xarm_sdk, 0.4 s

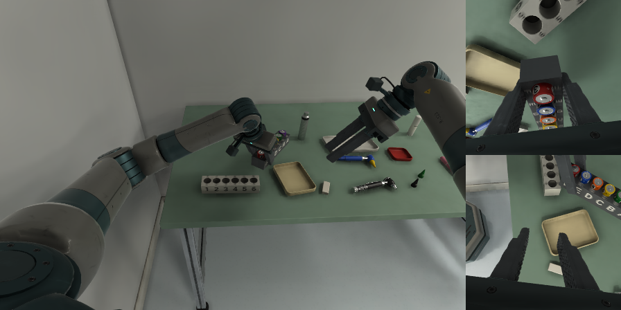R 739 115 209, -21 52 -83, 93 36 -1, 44. L 737 322 96, 49 -3 -87, 3 100 -1, 50. Camera 130 50 635, 65 43 -63, 55 -84 0
right.set_servo_cartesian([739.3, 114.7, 209.3, -179.1, -34.2, 110.8])
right.set_gripper_position(291)
left.set_servo_cartesian([736.8, 322.2, 95.9, -179.3, 29.2, 178.4])
left.set_gripper_position(330)

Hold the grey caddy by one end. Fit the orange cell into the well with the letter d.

right.set_servo_cartesian([739.0, 114.5, 209.4, -179.1, -34.2, 110.9])
left.set_servo_cartesian([755.1, 349.4, 98.4, -179.1, 30.1, 196.4])
left.set_gripper_position(263)
